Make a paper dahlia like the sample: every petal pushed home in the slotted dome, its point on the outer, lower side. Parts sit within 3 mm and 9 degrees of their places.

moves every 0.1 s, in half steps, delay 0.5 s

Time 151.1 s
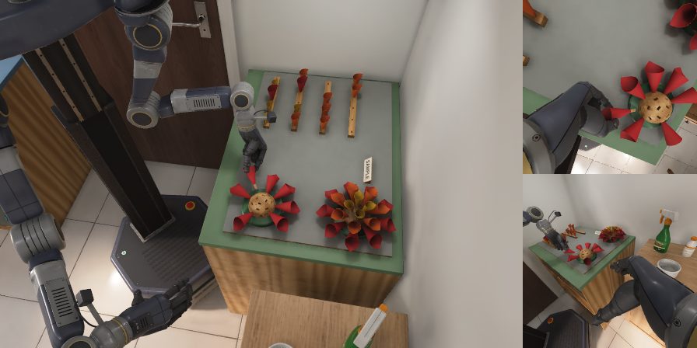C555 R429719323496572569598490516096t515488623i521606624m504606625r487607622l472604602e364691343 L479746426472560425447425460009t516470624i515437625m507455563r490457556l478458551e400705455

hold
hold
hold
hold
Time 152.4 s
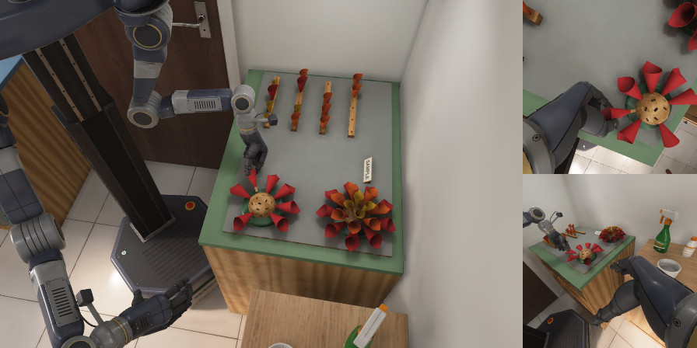C555 R429719323496572569598490516096t515488623i521606624m504606625r487607622l472604602e364691343 L479747424472560425447425460009t515470624i515437625m507455563r490457556l478458551e401705456

L499500498
hold
hold
hold
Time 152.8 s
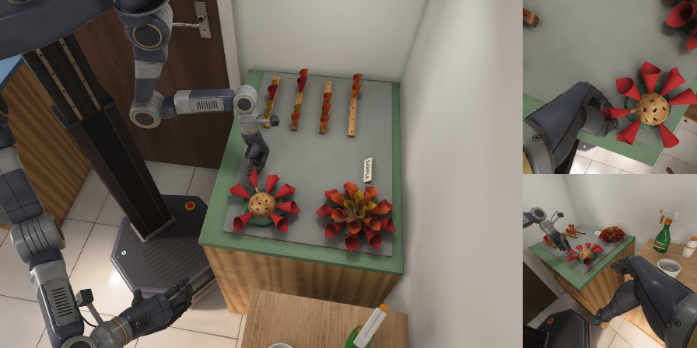C555 R429719323496572569598490516096t515488623i521606624m504606625r487607622l472604602e364691343 L480748424471559425447425461009t515470624i515437625m507455563r490457556l478458551e402705456

L499500498
hold
L499500498
hold
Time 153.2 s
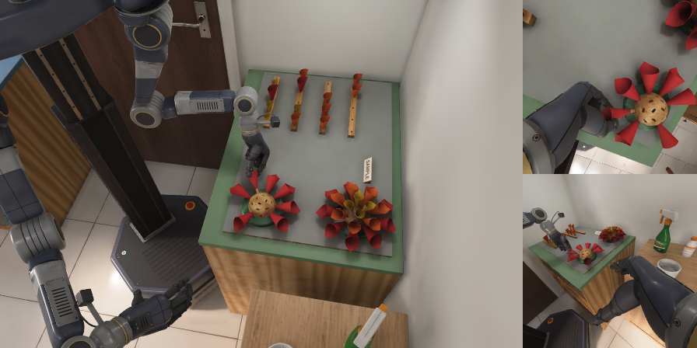C555 R429719323496572569598490516096t515488623i521606624m504606625r487607622l472604602e364691343 L481748423471559425447425461009t515470624i515437625m507455563r490457556l478458551e403706456

hold
hold
L500500500
L501500496501500502500
L500500494
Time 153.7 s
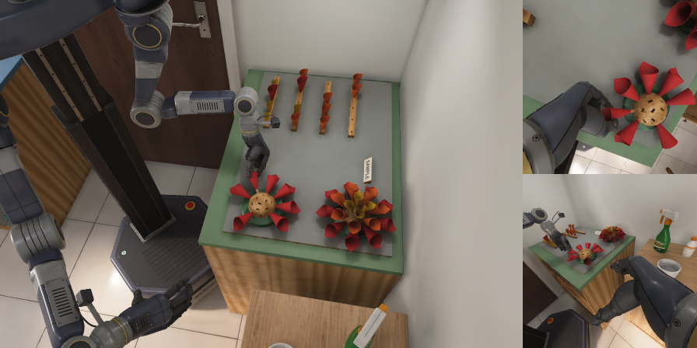C555 R429719323496572569598490516096t515488623i521606624m504606625r487607622l472604602e364691343 L481748422471559425447425461009t515470624i515437625m507455563r490457556l478458551e403706456

L500500494
L502502493
L502502493
L501502496
L499500498
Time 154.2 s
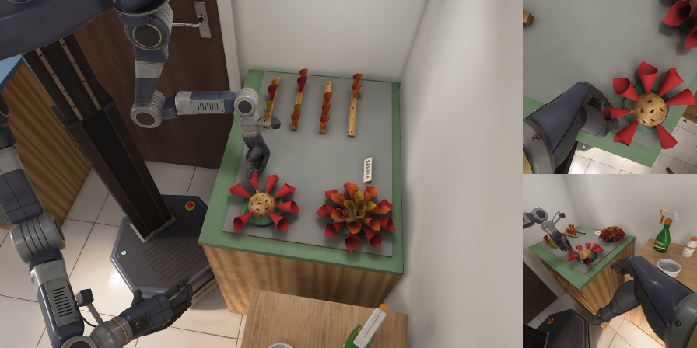C555 R429719323496572569598490516096t515488623i521606624m504606625r487607622l472604602e364691343 L481748421470559425448424461009t515470624i515437625m507455563r490457556l478458551e404706456

hold
hold
hold
Lt501496499i501504499
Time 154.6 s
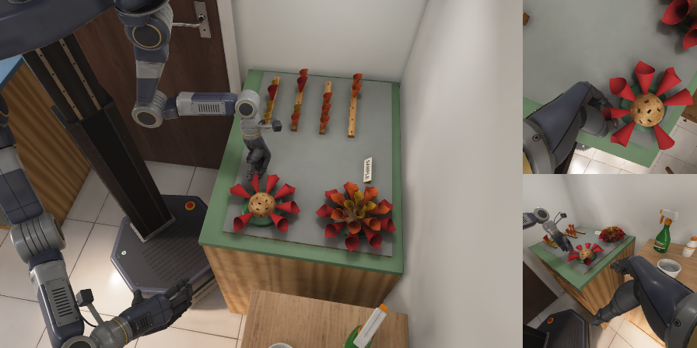C555 R429719323496572569598490516096t515488623i521606624m504606625r487607622l472604602e364691343 L482749420470559425448424461009t515470624i515437625m507455563r490457556l478458551e404706457

Lt501500500i500501500
Lt500502500i500498500
Lt500503500i500497500
Lt500503500i500496500
Lt500507500i500493500m500501503r500501502l500501501
Lt500508500i500492500m500501507r500503503l500502504
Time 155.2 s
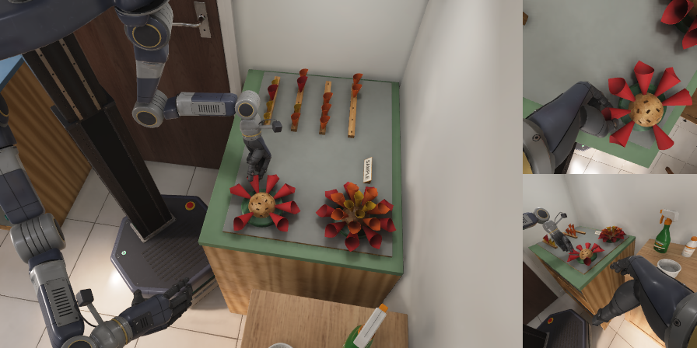C555 R429719323496572569598490516096t515488623i521606624m504606625r487607622l472604602e364691343 L482749419470559425448424461009t515470624i515436625m507455563r490457556l478458551e404706457

Lt500507500m499501508r500502506l500501503
Lm499500506r500501504l501501506
Lm500500505
Lr500500502l501501504
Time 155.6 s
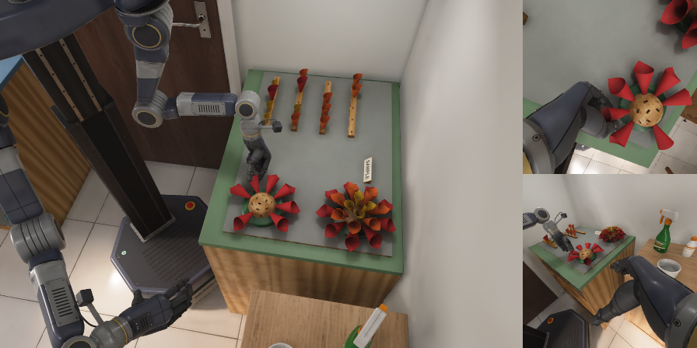C555 R429719323496572569598490516096t515488623i521606624m504606625r487607622l472604602e364691343 L482749419470559425448424461015t515474624i515432625m507455563r490457556l478458551e404706457

Lm500500502
L503494505r500500502
L509484512r500500502
L515476517m500500501
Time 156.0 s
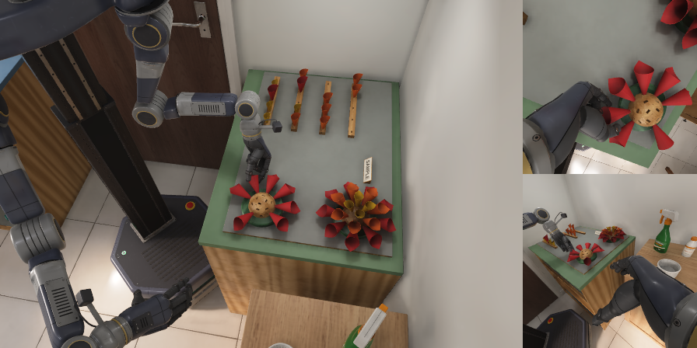C555 R429719323496572569598490516096t515488623i521606624m504606625r487607622l472604602e364691343 L482749419470559425448424461025t515481624i515425625m506457571r490460562l479460557e404706457

L517474518r500500502
L515478519501502498500
L510484516505506497500
L507488519511512495500
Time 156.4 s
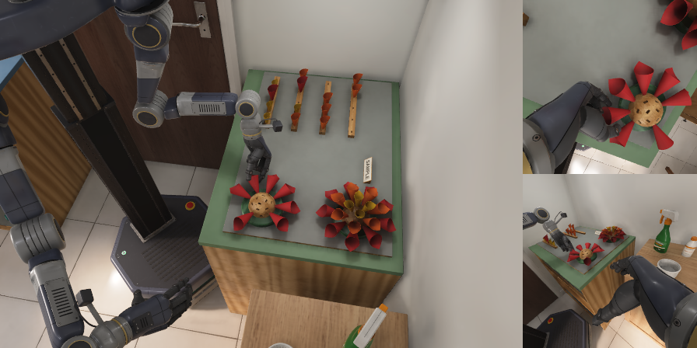C555 R429719323496572569598490516096t515488623i521606624m504606625r487607622l472604602e364691343 L482748420470559425448424461026t515482624i515425625m506457574r491460564l479461559e405706457

L507490525514518492500
L506490531518522489500
L508490537520524489500
L509490543522526488500
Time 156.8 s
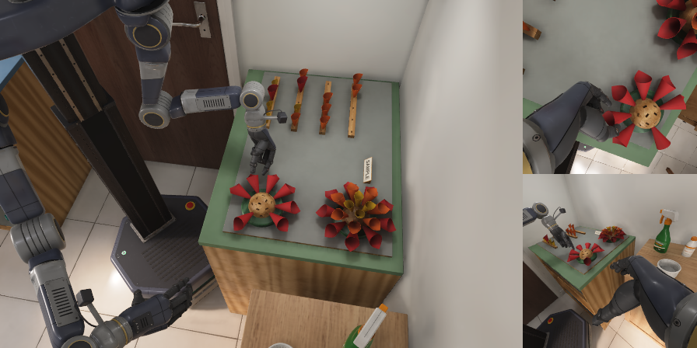C555 R429719323496572569598490516096t515488623i521606624m504606625r487607622l472604602e364691343 L486743424470561427446426460026t515482624i515425625m506457574r491460566l479461559e409707457

L508490547523528486500
L507490552523528486500
L507490556522528488500
L508490560522526488500
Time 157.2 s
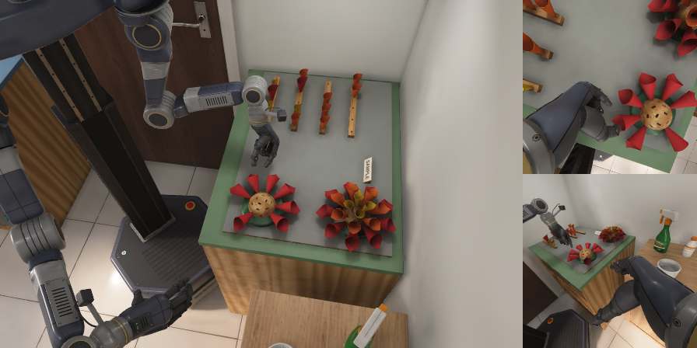C555 R429719323496572569598490516096t515488623i521606624m504606625r487607622l472604602e364691343 L487741430465571439436434460026t515482624i515425625m506457574r491460566l479461559e412708457

L507492564523526486500
L505494567523528486500
L506494569523528486500
L504492571524528488500
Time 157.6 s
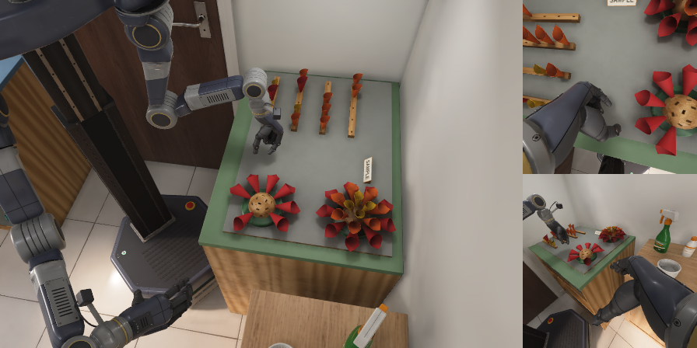C555 R429719323496572569598490516096t515488623i521606624m504606625r487607622l472604602e364691343 L489739443462585463421449466026t515482624i515425625m506457574r491460566l479461559e414708457

L502494572522526488500
L502496572521526486500
L504496569523528486500
L501496568523528486500
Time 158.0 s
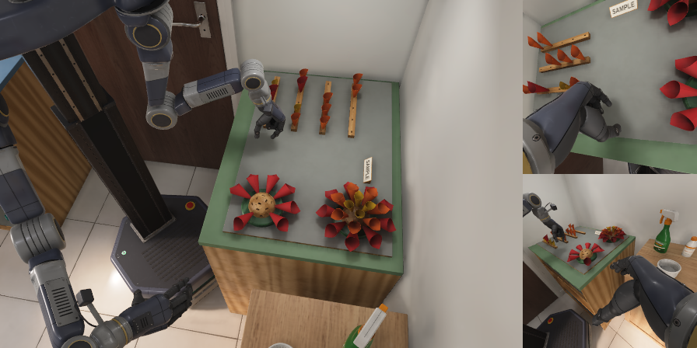C555 R429719323496572569598490516096t515488623i521606624m504606625r487607622l472604602e364691343 L491738456465592483411462474026t515482624i515425625m506457574r491460566l479461559e413708456

L501498566523528486500
L500498564523528486500
L499500560524526488500
L498500554523526486500
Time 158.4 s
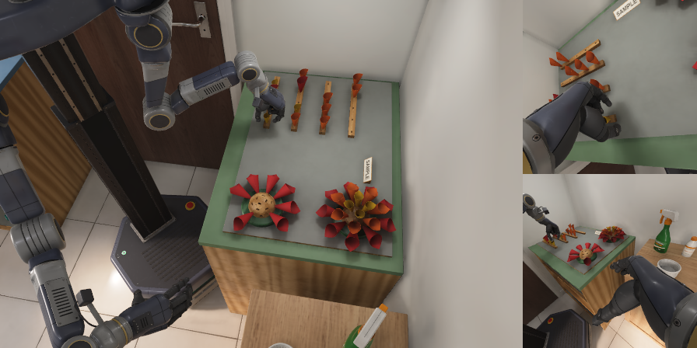C555 R429719323496572569598490516096t515488623i521606624m504606625r487607622l472604602e364691343 L493737473473596506404474488026t515482624i515425625m506457574r491460566l479461559e410707455

L497500550523528486500
L498500546523528486500
L496502540523526486500e480492487
L497502534522526488500e480492487
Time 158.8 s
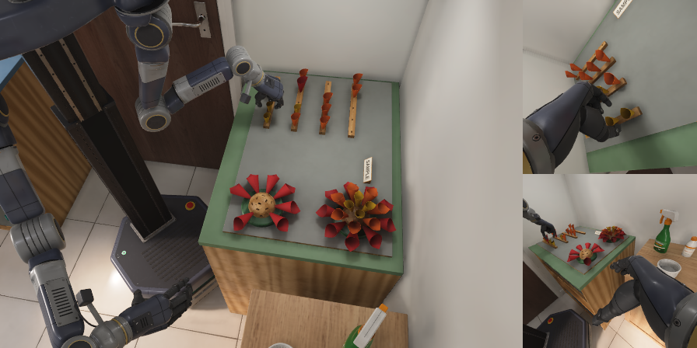C555 R429719323496572569598490516096t515488623i521606624m504606625r487607622l472604602e364691343 L493737488487595527401485505026t515482624i515425625m506457574r491460566l479461559e406706453

L497502528520524489500
L496504524518522489500
L495504520516518490500
L498504515513514493500
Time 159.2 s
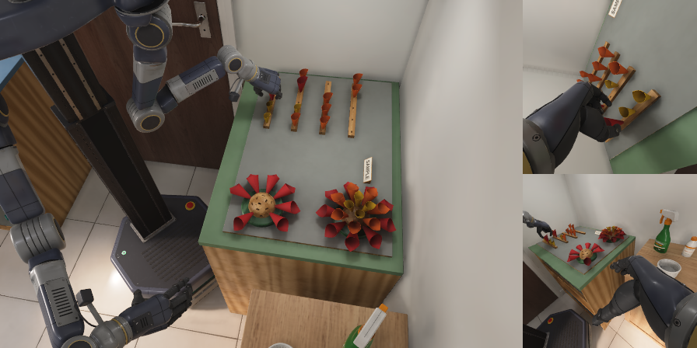C555 R429719323496572569598490516096t515488623i521606624m504606625r487607622l472604602e364691343 L494737499504589545403493523026t515482624i515425625m506457574r491460566l479461559e401705451

L500508515507508496500
L504514515503504497500
L507522519
L507524517500502500500
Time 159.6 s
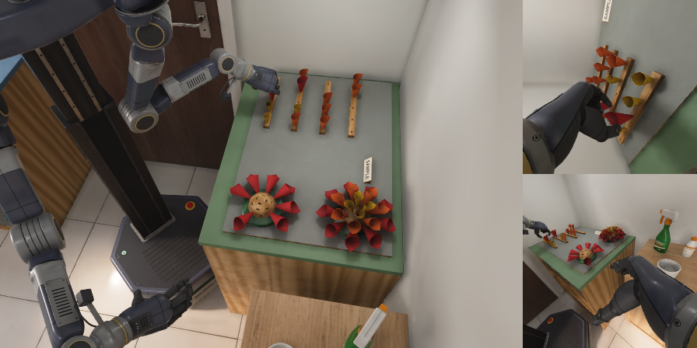C555 R429719323496572569598490516096t515488623i521606624m504606625r487607622l472604602e364690343 L494737506521580556408497540026t515482624i515425625m506457574r491460566l479461559e396703449

L506518515
L503512512
L502506506
L499504504
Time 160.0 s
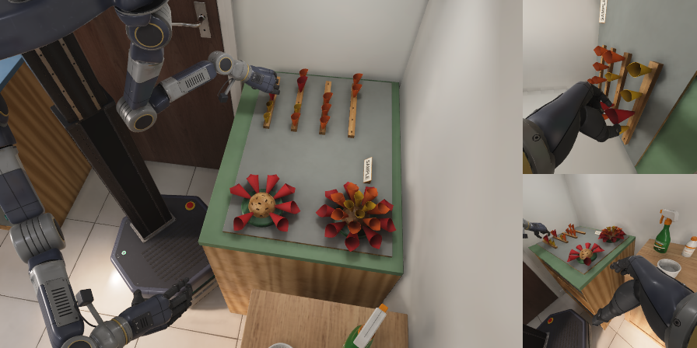C555 R429719323496572569598490516096t515488623i521606624m504606625r487607622l472604602e364690343 L495739509526577558410497543026t515482624i515425625m506457574r491460566l479461559e396703450

hold
hold
hold
Lt500492500i500508500
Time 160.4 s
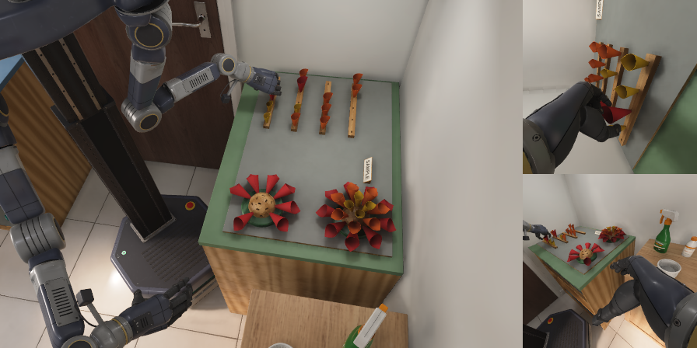C555 R429719323496572569598490516096t515488623i521606624m504606625r487607622l472604602e364690343 L496743512526577558410497544026t515482624i515425625m506457574r491460566l479461559e399704451

Lt500488500i500512500
Lt500488500i500512500
Lt500499500i500502500
Lt501496498i501505498m500500498r499500499l500500499
Lt501492497i501509497m500500497r500500497l500500497
L498492501i501508498m500500497l501500497
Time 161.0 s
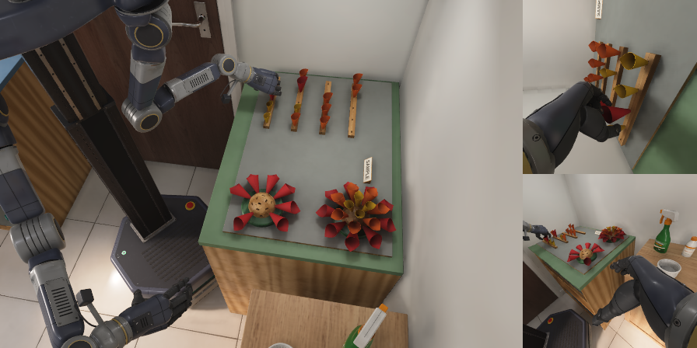C555 R429719323496572569598490516096t515488623i521606624m504606625r487607622l472604602e364690343 L496744512526577558410497544023t515480624i515427625m506457574r491460566l479461559e399704451

L498478501t501491498i501508498m500500497r500500497
L498466501m500500497r500500497l501499497
L499458496i501508498m500500497
L497452480t500492499m500500497r500500497l500500498
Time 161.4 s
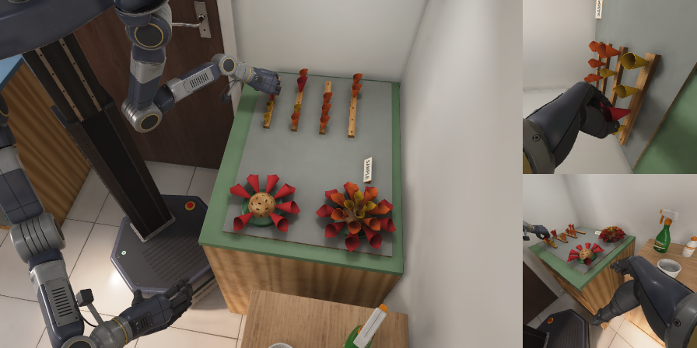C555 R429719323496572569598490516096t515488623i521606624m504606625r487607622l472604602e364690343 L496744512526577558410497544014t515474624i515433626m506457574r490460566l479461559e399704451

L494444460m500500497r500500497l500500498
L491440440502504501500
L490440422505510503500t501492498i501508498m500500497r500499498l500499498
L489444412508518506500
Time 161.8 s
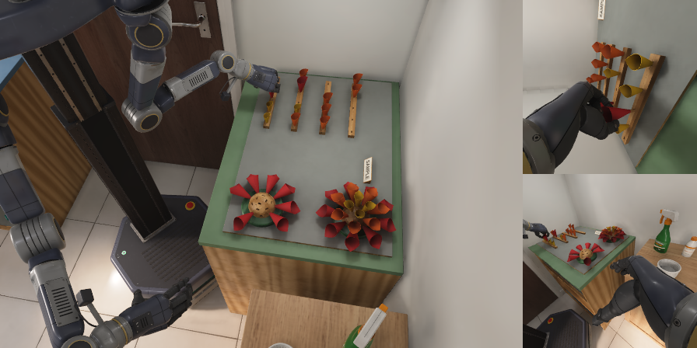C555 R429719323496572569598490516096t515488623i521606624m504606625r487607622l472604602e364690343 L496739512526577558410497544012t515472624i515435625m506456570r490460562l480461556e399704451

L488450406510526508500e469484506
L487458402513530509500i501508498m500499498r499499499l500499499e474486503
L488466400515530509500e480490493
L490474397517530508500e486492485
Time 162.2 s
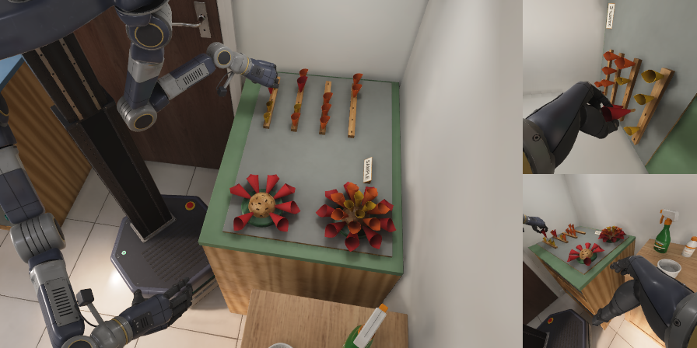C555 R429719323496572569598490516096t515488623i521606624m504606625r487607622l472604602e364690343 L495726501527577558411496546010t515471624i515435625m507456566r491460558l479460553e392701451

L489480395517530508500r500499499e490494492
L489486393517528508500e495498497
L489492393517526508500e505506505
L490498393519526508500e524516521
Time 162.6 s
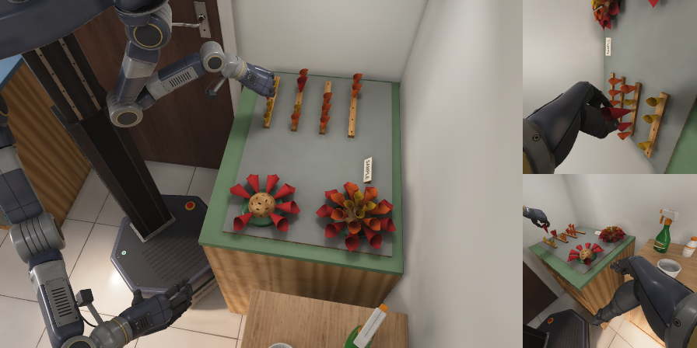C555 R429719323496572569598490516096t515488623i521606624m504606625r487607622l472604602e364690343 L493716482533574559421488560010t515471624i516436625m507456564r490459557l479459552e387698452

L492504392519526508500e547528531
L492510392519524508500
L490514393521524509500
L491516397521522509500
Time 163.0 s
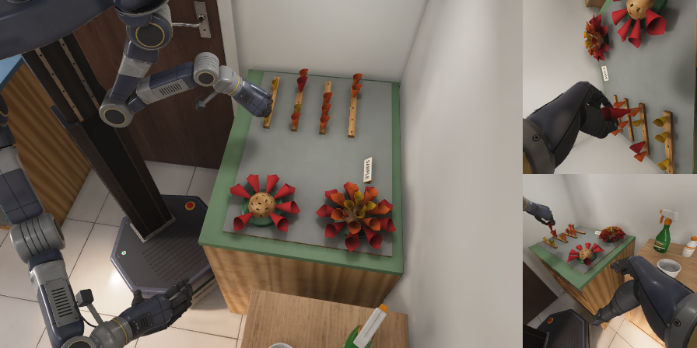C555 R429719323496572569598490516096t515488623i521606624m504606625r487607622l472604602e364691343 L490711456542567561438472574009t515470624i516436625m507455563r490458556l478459551e385697450

L493520411519518508500
L491524420519518509500e676512524
L492530415521518511500e690490498
L494534406524518512500
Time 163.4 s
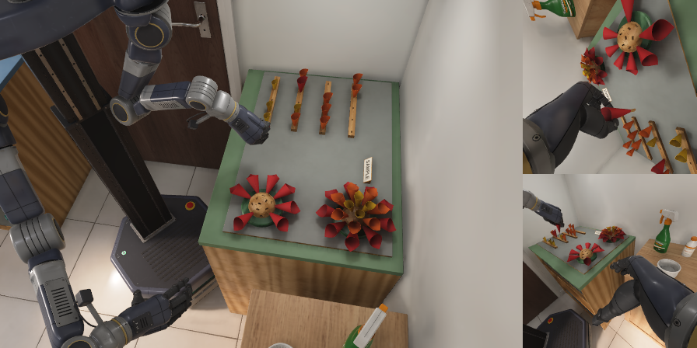C555 R429719323496572569598490516096t515488623i521606624m504606625r487607622l472604602e364691343 L489712435549562562453460578009t515470624i516437625m507455563r490458556l478459551e394702455

L493540403526520514500
L491542403527520516500
L491544409527518518500
L491546418525518518500
